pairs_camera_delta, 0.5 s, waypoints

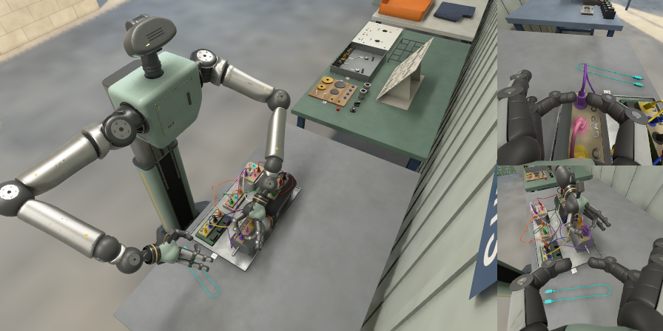R -185 265 1101, 71 -7 70, 60 57 -56, 22, tips 0 -21 129, 23 103 129, 0 19 131, -23 101 131. L -27 280 1241, -45 88 -12, -84 -38 40, 12, tips 0 17 129, 23 -79 145, 0 -12 131, -23 -79 145. Base. Camera 1247, -4 -66 -75

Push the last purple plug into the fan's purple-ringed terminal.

R: position x=+0 y=+0 z=+0 rotation rx=+0.0 ry=+0.0 rz=+0.0 grip=-1 thumb thumb_x=+0 thumb_y=+0 thumb_z=+0 index index_x=+0 index_y=+0 index_z=+0 middle middle_x=+0 middle_y=+0 middle_z=+0 ring ring_x=+0 ring_y=+3 ring_z=-3 | L: position x=-1 y=-9 z=-14 rotation rx=-0.6 ry=-0.2 rz=+0.5 grip=+5 thumb thumb_x=+0 thumb_y=+1 thumb_z=+0 index index_x=+0 index_y=-23 index_z=-15 middle middle_x=+0 middle_y=-4 middle_z=-1 ring ring_x=+0 ring_y=-21 ring_z=-14 | base forward=+0 left=+0 turn_left=+0.0
